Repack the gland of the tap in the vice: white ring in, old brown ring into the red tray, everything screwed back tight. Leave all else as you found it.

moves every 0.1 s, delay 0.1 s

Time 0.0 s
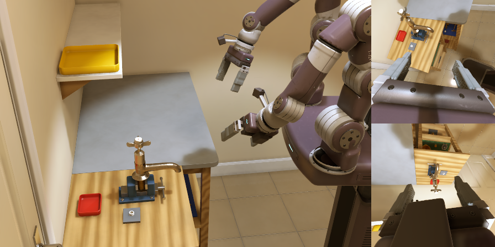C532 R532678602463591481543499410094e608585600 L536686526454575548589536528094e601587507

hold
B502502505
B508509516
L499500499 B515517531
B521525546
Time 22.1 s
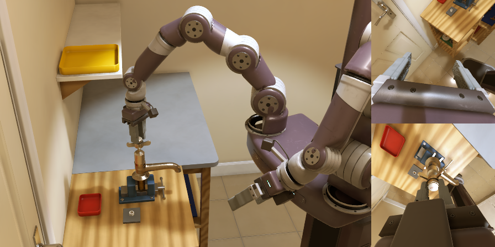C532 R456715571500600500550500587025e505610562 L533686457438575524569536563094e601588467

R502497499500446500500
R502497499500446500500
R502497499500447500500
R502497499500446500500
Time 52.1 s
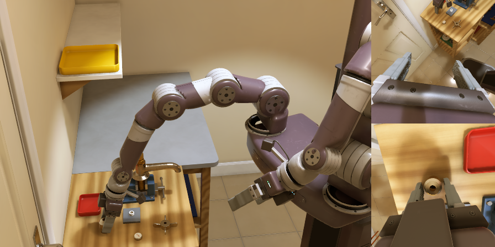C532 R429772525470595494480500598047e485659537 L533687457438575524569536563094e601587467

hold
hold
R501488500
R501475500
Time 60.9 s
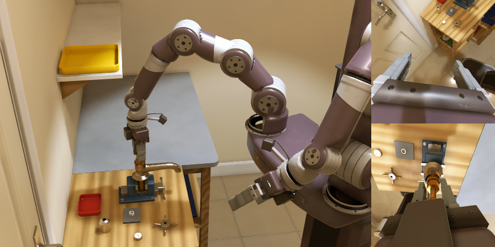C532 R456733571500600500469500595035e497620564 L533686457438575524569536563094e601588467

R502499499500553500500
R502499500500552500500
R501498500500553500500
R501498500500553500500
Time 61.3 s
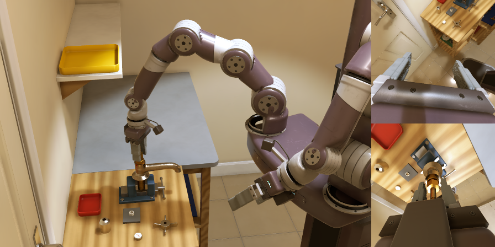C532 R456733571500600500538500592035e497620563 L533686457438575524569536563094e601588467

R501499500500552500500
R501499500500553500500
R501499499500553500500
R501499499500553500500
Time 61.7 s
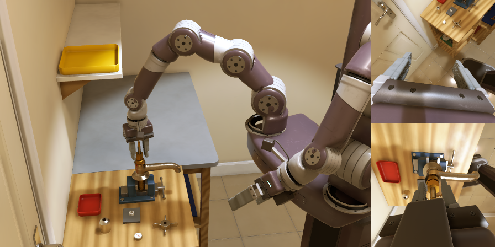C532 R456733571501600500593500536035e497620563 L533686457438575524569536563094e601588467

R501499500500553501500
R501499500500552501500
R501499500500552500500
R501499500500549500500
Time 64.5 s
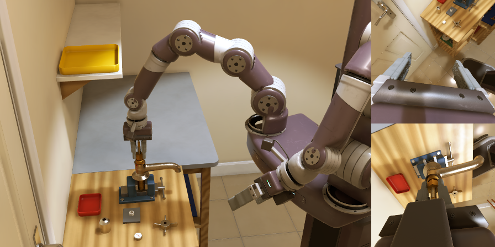C532 R456733571500600500599500513023e498620563 L533686457438575524569536563094e601588467

R502498499500447500500
R502498499500448500500
R502498499500447500500
R502497499500448500500
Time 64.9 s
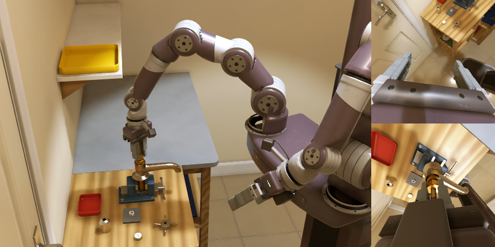C532 R456733571500600500559500580023e498620563 L533686457438575524569536563094e601588467

R502497499500448500500
R502497499500448500500
R502497499500447500500
R502497499500447500500e497497501 Le500500500
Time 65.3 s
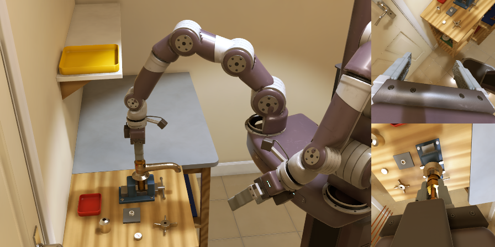C532 R456733571500600500484500599023e498620563 L533686457438575524569536563094e601588467

R502497499500447500500
R502497499500448500500
R502497499500448500500
R502496499500448500500
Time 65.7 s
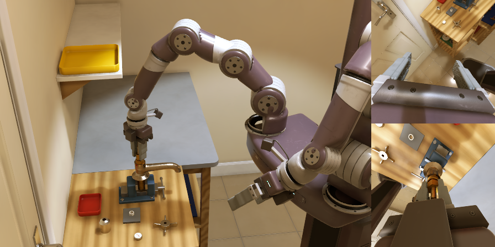C532 R456733571500600500418500557023e497620563 L533686457438575524569536563094e601588467

R502496499500447500500
R502496499500448500500
R502496499500448500500
R502496499500448500500
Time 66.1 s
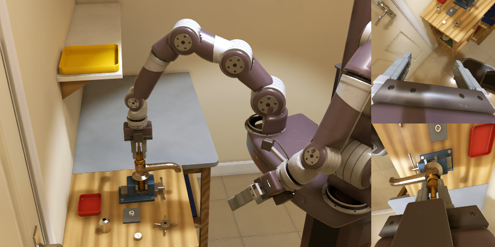C532 R456733571500600500401500489023e497619563 L533686457438575524569536563094e601588467

R502496499500448500500
R502496499500448500500
R502496499500451500500
R502496499500470500500
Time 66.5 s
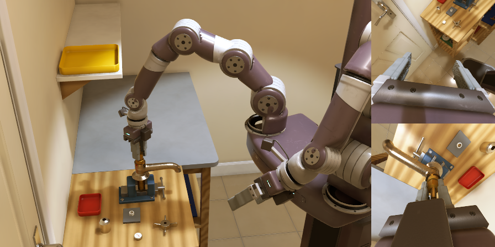C532 R456733571500600500438500421023e498620563 L533686457438575524569536563094e601588467

R502496499500489500500
hold
hold
R502496499500501500512
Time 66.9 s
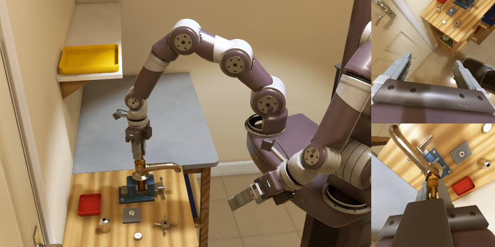C532 R456733571500600500462500407023e498619563 L533686457438575524569536563094e601588467

hold
R501496500
hold
R500499500500504500500
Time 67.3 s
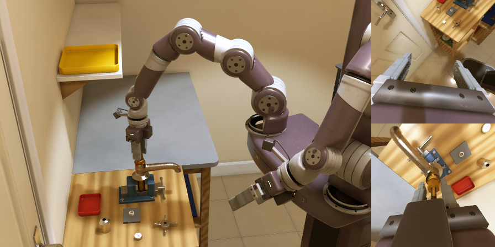C532 R456732570500600500462500408035e498619563 L533686457438575524569536563094e601588467

R500499500500523500500
R501499500500542500500
R502499499500551500500
R501499499500552500500
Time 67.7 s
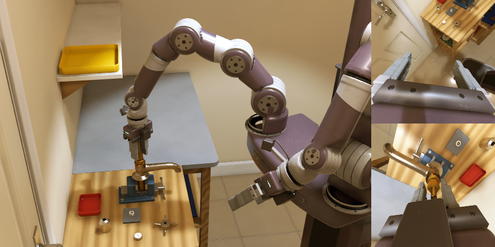C532 R456732571500600500433500425035e498619563 L533686457438575524569536563094e601588467

R501499500500552500500
R501500500500552500500
R501499500500552500500
R501499500500553500500
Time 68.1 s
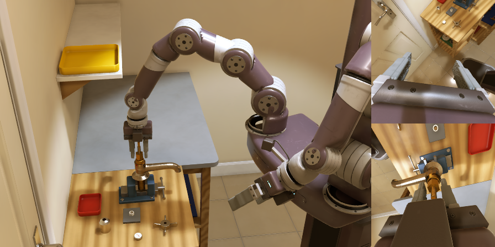C532 R456732571500600500400500496035e498619563 L533686457438575524569536563094e601588467

R501499500500553500500
R502500499500552499500
R502499499500552499500
R501499500500553500500
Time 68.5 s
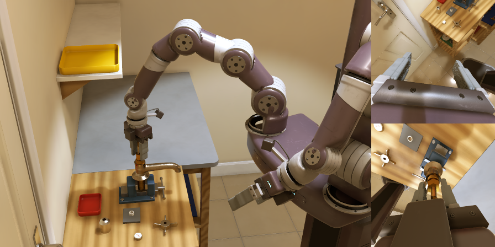C532 R456732570500600500435500576035e498620563 L533686457438575524569536563094e601588467

R501499500500553501500
R501499500500552500500
R501499499500552500500
R501499499500552500500
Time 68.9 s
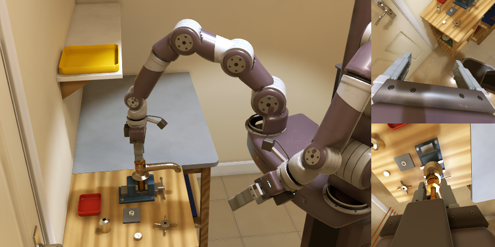C532 R456732571500600500510500599035e498620563 L533686457438575524569536563094e601588467

R501499500500552500500
R501499500500552500500
R501500500500553500500
R501499500500553500500
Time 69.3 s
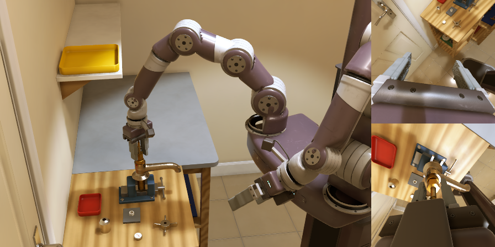C532 R456733570500600500579500562035e498620563 L533686457438575524569536563094e601588467

R501499500500553500500
R501499499500552500500
R501499499501552500500
R501499500501552500500
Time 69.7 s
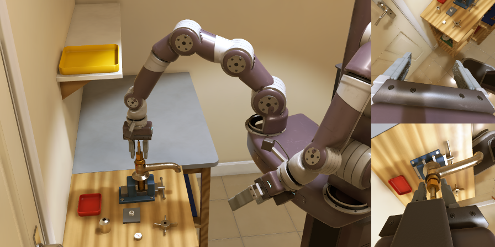C532 R456733570501600499599499485035e498620563 L533686457438575524569536563094e601588467

R501500500500552501500
R502500500500548501500
R502499500500530500500
R501498499500510500500
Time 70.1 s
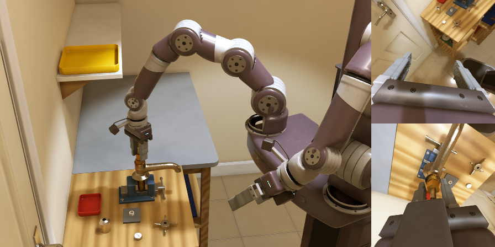C532 R456733571500600500564500423035e498620563 L533686457438575524569536563094e601588467

R501499499500502500500
R501499500
R501499500500500500465
hold
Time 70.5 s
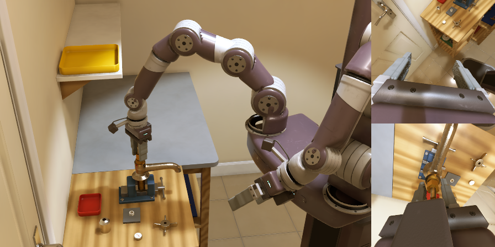C532 R456733570500600500560500420035e498620563 L533686457438575524569536563094e601588467

hold
hold
hold
hold
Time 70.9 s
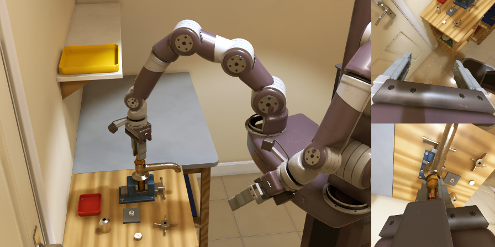C532 R456733571500600500560500420023e498620563 L533686457438575524569536563094e601588467

R501499499500477500500
R501498499500455500500
R502498499500448500500
R502498499500448500500
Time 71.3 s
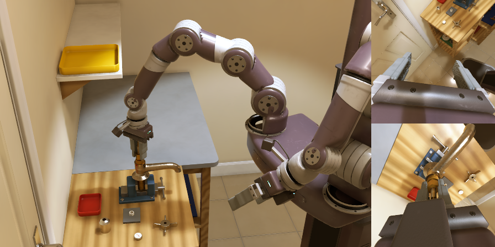C532 R456733571500600500589500454023e498620563 L533686457438575524569536563094e601588467

R502498499500447500500
R502498499500447500500
R502498499500448500500
R502498499500447500500
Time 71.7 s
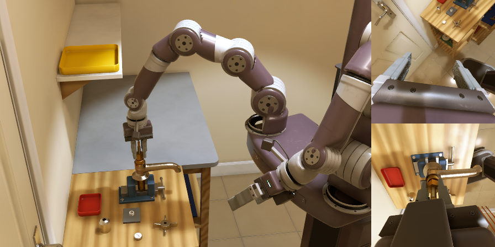C532 R456733571500600500595500532023e498620563 L533686457438575524569536563094e601588467

R502498499500447500500
R502498499500447500500e497497501 Le500500500
R502497499500448500500
R502497499500447500500
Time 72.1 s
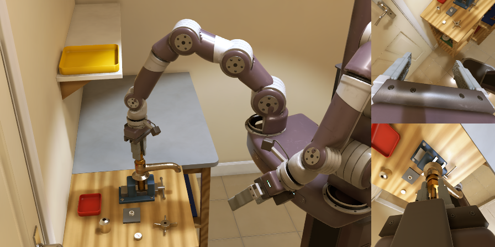C532 R456733571500600500551500586023e497620563 L533686457438575524569536563094e601588467

R502497499500447500500
R502497499500447500500
R502497499500448499500
R502497499500448499500
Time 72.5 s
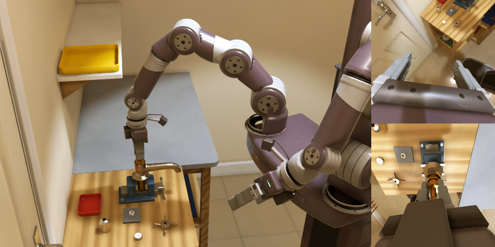C532 R456733571500600500463500593023e497619563 L533686457438575524569536563094e601588467

R502497499500448500500
R502497500500447500500
R502496500500447500500
R502496500500447500500
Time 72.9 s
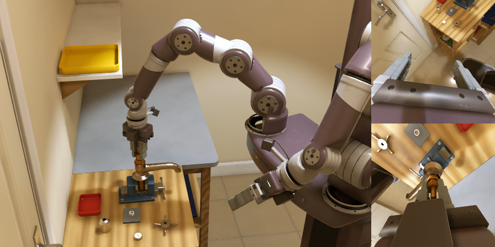C532 R456733571500600500407500538023e497620563 L533686457438575524569536563094e601588467

R502496500500448500500
R502496499500448500500
R502496499500447500500
R502496499500447500500
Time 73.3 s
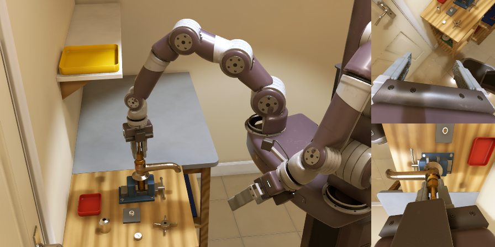C532 R456733571500600500408500460023e498619563 L533686457438575524569536563094e601588467

R502496500500447500500
R502496500500451500500
R501496500500470500500
hold
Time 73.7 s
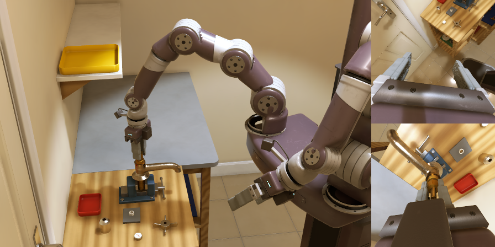C532 R456733571500600500460500409023e498619563 L533686457438575524569536563094e601588467

hold
R501496499500500500500
R501496499500500500512
hold
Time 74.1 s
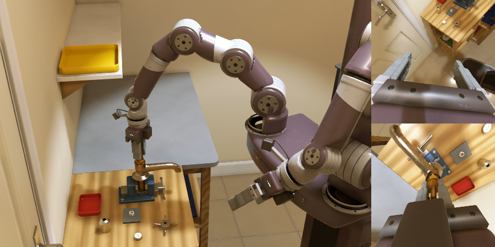C532 R456733571500600500463500407023e498620563 L533686457438575524569536563094e601588467

hold
R502499500
R502499500500504500500
R501499500500522500500
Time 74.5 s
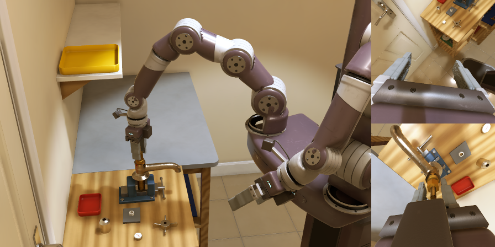C532 R456732570500600500462500407035e498619563 L533686457438575524569536563094e601588467

R501499500500542500500
R502500500500551500500
R502500499500552500500
R501499499500552500500
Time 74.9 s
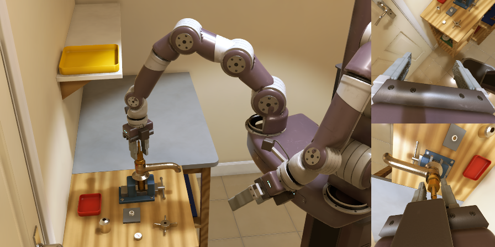C532 R456732571500600500415500448035e498619563 L533686457438575524569536563094e601588467

R501499500500552500500
R501499500500553500500
R501499500500552500500
R501499500500553499500
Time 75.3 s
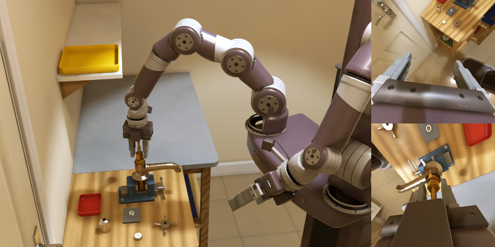C532 R456732571500600500401500515035e498619563 L533686457438575524569536563094e601588467

R502499500500552499500
R501499499500552500500
R501499499500553501500
R501499500500553500500
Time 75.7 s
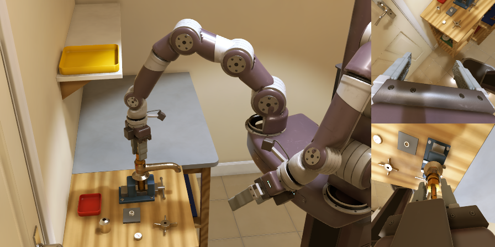C532 R456732570500600500451500587035e498620563 L533686457438575524569536563094e601588467

R501499500500552500500
R501499500500552500500
R501499500500552500500
R501499500500552500500
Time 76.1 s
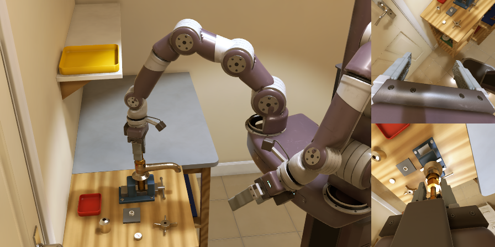C532 R456732571500600500529500596035e498620563 L533686457438575524569536563094e601588467

R501500499500552500500
R501500499500552500500
R501499500500553500500
R501499500500552500500
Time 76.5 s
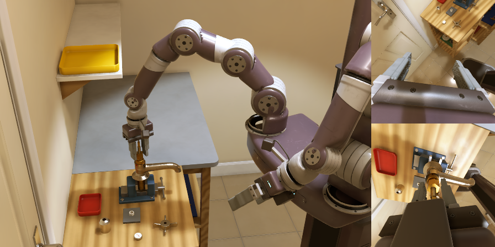C532 R456732570500600500589500546035e498620563 L533686457438575524569536563094e601588467

R501499500500552500500
R501499499501552500500
R501499499501552500500
R501499500500553500500
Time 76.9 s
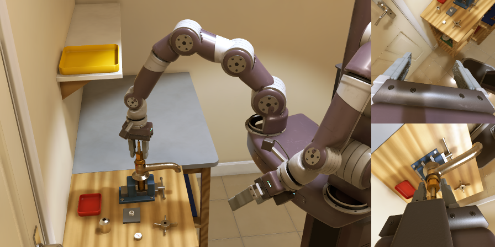C532 R456733570501600500595499468035e498620563 L533686457438575524569536563094e601588467

R502499500500549501500
R502499500500530501500
R501499500500510500500
hold
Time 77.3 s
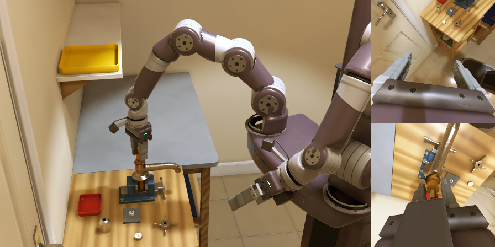C532 R456733571500600500562500422035e498620563 L533686457438575524569536563094e601588467

hold
R501499499500500500465
hold
hold
